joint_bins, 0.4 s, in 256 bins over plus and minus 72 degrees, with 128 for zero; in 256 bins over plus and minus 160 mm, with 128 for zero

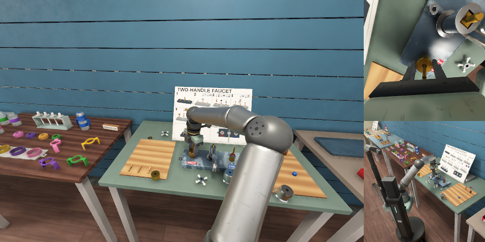R joints -96 -39 -114 97 -38 69 89, 439 -324 69, 0 0 -100, -99 15 0, 42. Torso joints 377. Base. Camera 4 94 595, 68 -54 -49, -62 -79 0

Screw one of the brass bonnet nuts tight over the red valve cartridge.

128 128 128 128 128 128 128 132 128 128 128 128
